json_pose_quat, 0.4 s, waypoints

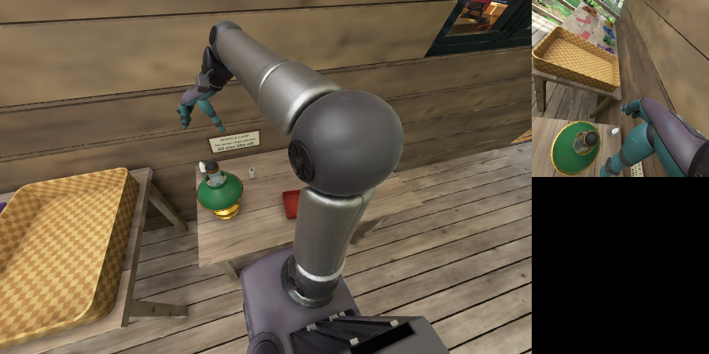R 504 182 530, 0 0 -100, 46 89 -1, 96, tips 15 -12 123, 21 106 124, 4 106 125, -13 107 122, -28 104 102. Base. Head -17 52. Camera 14 133 859, 59 -18 -79, -29 -96 0
{"arm": {"position": [0.504, 0.182, 0.530], "rotation": [0.002, -0.238, -0.971, 0.002], "gripper": 0.096, "thumb": [0.015, -0.012, 0.123], "index": [0.021, 0.106, 0.124], "middle": [0.004, 0.106, 0.125], "ring": [-0.013, 0.107, 0.122], "little": [-0.028, 0.104, 0.102]}, "base": [0.000, 0.000, 0.000], "head": [-0.296, 0.906]}

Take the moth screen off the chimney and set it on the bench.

{"arm": {"position": [0.509, 0.202, 0.509], "rotation": [0.001, -0.222, -0.975, -0.001]}, "head": [-0.295, 0.905]}
